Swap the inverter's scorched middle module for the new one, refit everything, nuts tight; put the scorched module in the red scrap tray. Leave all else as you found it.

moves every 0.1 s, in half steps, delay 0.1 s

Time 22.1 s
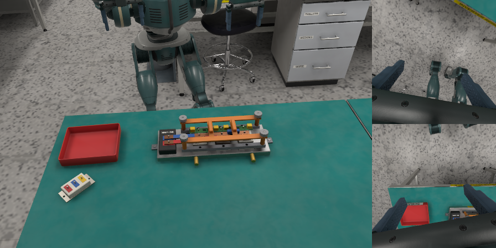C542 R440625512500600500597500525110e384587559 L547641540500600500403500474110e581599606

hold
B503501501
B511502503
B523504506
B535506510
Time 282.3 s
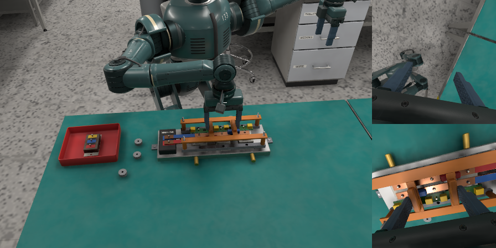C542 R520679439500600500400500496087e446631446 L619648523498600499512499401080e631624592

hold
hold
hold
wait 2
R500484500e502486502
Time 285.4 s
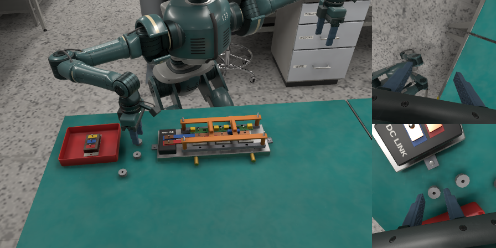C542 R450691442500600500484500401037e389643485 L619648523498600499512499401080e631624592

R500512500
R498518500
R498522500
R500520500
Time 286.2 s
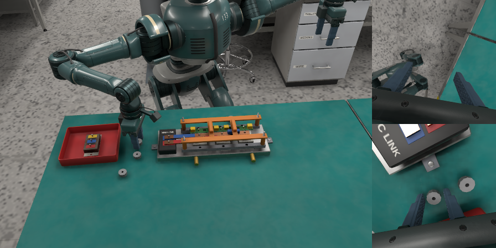C542 R449696442500600500484500401037e389643485 L619648523498600499512499401080e631624592

R500500500500500500481
hold
hold
hold
hold
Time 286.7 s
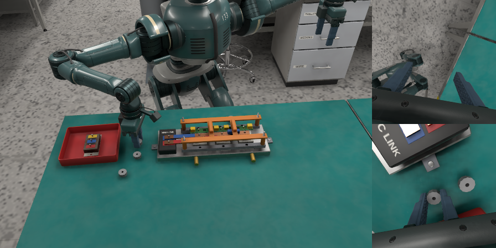C542 R449696442500600500484500401025e389643485 L619648523498600499512499401080e631624592

hold
R502500500500500500490
hold
R500500500
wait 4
R502484500500498500500
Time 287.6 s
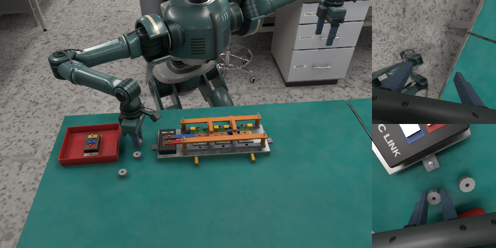C542 R450696442500600500484500401024e389643485 L619648523498600499512499401080e631624592

R508466501500490500500
R523450506500458500500
R539444508500424500500
R547448509500406500500
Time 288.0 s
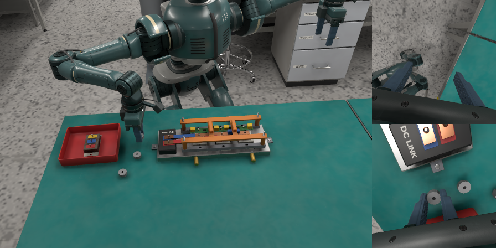C542 R453689442500600500504500400024e390643483 L619648523498600499512499401080e631624592

R549456511500402500500
R547464511500400500500
R547468509500400500500e530484462 Le500500500
R549470510500400500500e532480462
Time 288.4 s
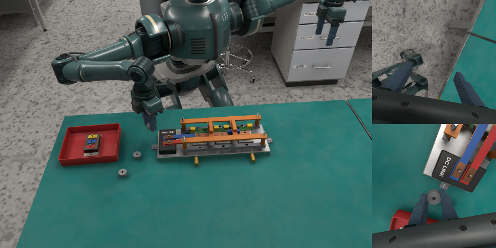C542 R463680444500600500569500428024e395642475 L619648523498600499512499401080e631624592

R547472509498400500500e534478465
R549474511500400500500e534482465
R551472510500400500500e540484462
R555474510500402500500e544488460
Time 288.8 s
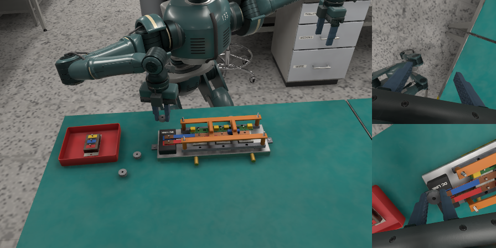C542 R472675446500600500598500483024e402637467 L619648523498600499512499401080e631624592

R557476511500404500500e548486461
R559488513500414500500e546486464
R555500512500430498500e543492470
R535512507500458500500e527496482
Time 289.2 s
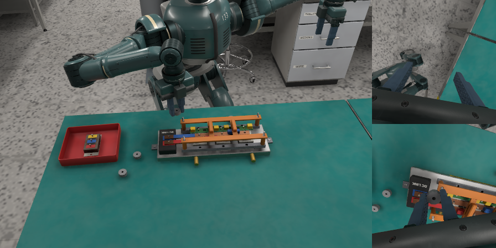C542 R485670449500600500584500554024e412634459 L619648523498600499512499401080e631624592

R516518502
R504512501
R500506500
hold
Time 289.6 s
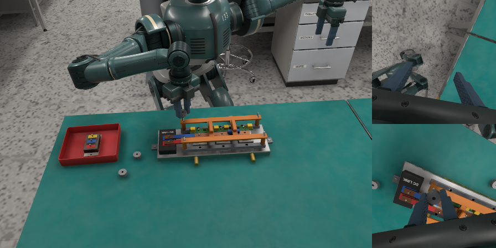C542 R489673449500600500577500564024e416634456 L619648523498600499512499401080e631624592

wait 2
R500502500
R500504500
R500508500500492500500
R500508500500482500500
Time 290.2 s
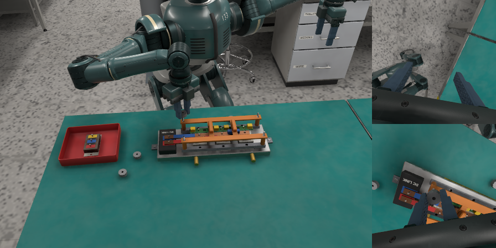C542 R489673449500600500577500564024e416634457 L619648523498600499512499401080e631624592

R500508500500470500500
R500508500500464500500
R500510500500460500500
R500514500500460500500
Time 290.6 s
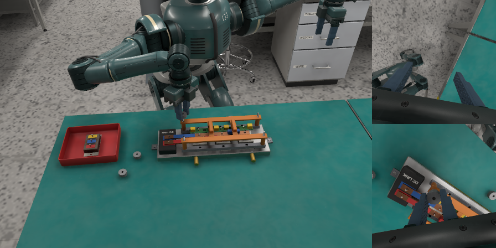C542 R488675449500600500561500579024e416635456 L619648524498600499512499401080e631624592

R500512500500470498500
R500510500500486498500
R500508500500496500500
hold
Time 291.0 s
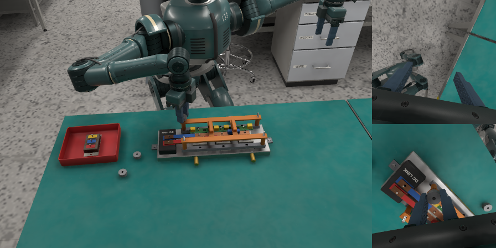C542 R488677449500600500546500589024e415637457 L619648523498600499512499401080e631624592

hold
R502502500500550500504
R502502500500600500500
R502502500500624500500e498492502
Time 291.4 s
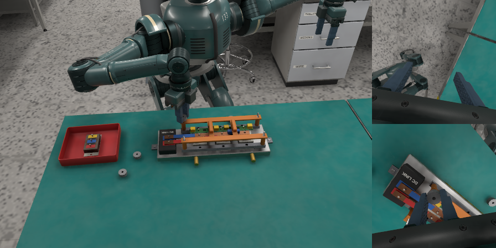C542 R488677449500600500564500576024e415637457 L619648523498600499512499401080e631624592

R502502500500626500500
R502502500500626500500
R502502500502626500500
R502502500502626500500e496494501
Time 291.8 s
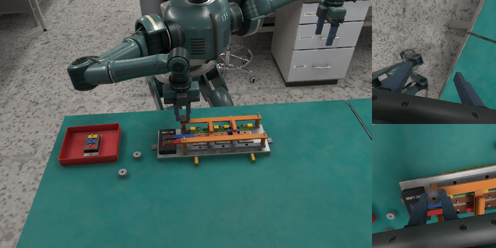C542 R488677449500600500600500498024e415636457 L619648523498600499512499401080e631624592

R502502500500626500500
R502502500500626500500
R502502500500626498500
R502502500500626500500e498492502
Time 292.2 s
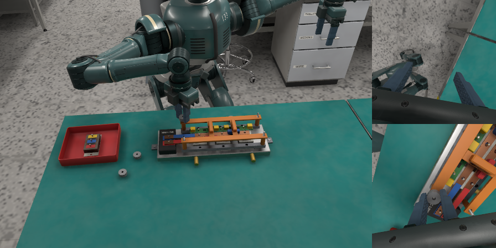C542 R488677449500600500561500420024e415635457 L619648523498600499512499401080e631624592

R502502500500626500500
R502502500500626498500
R502502500500626498500
R502502500500628498500
